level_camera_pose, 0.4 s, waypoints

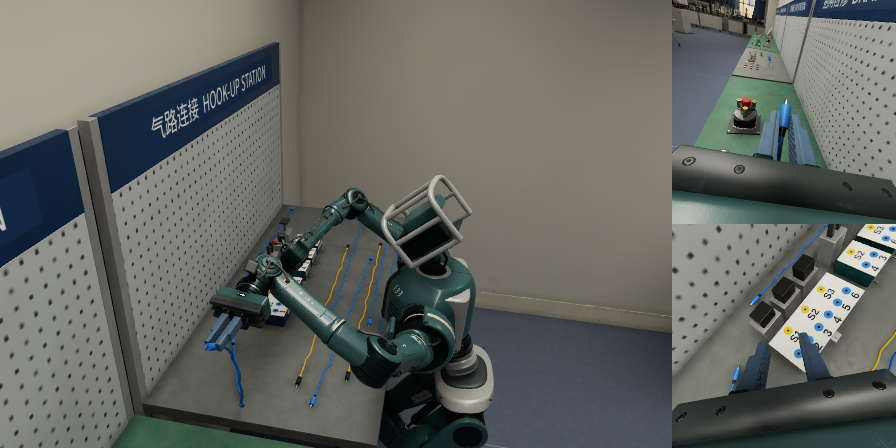R -180 901 1428, -40 73 56, 80 -2 60, 36. L -208 633 768, -34 18 -92, -94 2 35, 12. Base. Camera 1101, 1 44 90, 100 -3 0
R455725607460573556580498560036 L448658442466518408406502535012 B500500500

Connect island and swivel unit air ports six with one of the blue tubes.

R439739585450571550570499571036 L448658442466518408406502535000
